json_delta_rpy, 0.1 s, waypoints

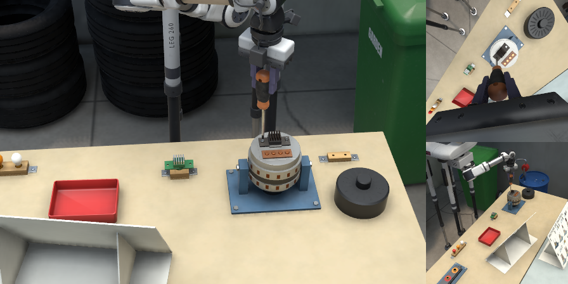R 663 44 323, 1 1 -100, 59 81 1, 31. Base. Camera 1876 -158 1261, -74 5 -67, 8 100 0

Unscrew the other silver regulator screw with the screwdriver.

{"arm": {"position": {"x": -1.9, "y": -1.6, "z": -1.4}, "rotation": {"roll": 0.0, "pitch": 0.0, "yaw": -22.9}, "grip": 0.20}, "base": {"forward": 0.1, "left": 0.0, "turn_left": 0.0}}
